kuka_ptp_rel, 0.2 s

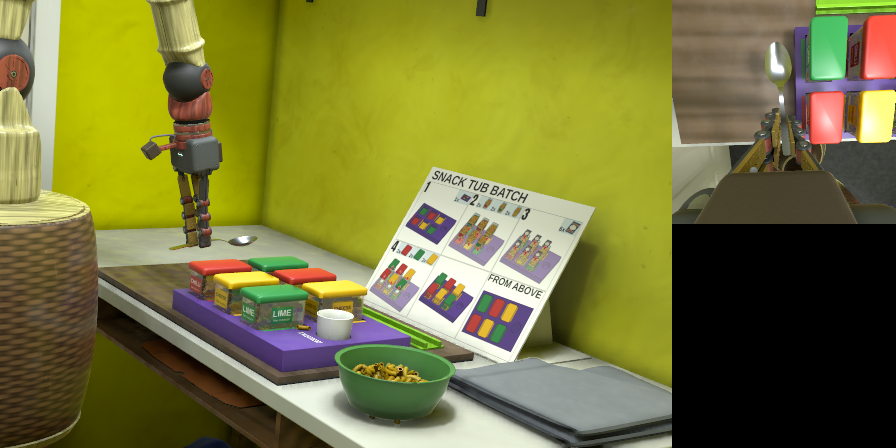R joints -16 4 36 118 -14 12 27, 447 103 914, 16 -1 -99, 2 -100 1, 9. Torso joints 262. Base. Camera -464 -1613 1314, 56 81 -18, 83 -56 9

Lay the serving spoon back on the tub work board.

PTP_REL {A1 -0.93, A2 3.02, A3 4.47, A4 -3.60, A5 -9.26, A6 -3.81, A7 10.48}
GRIP(0.0)
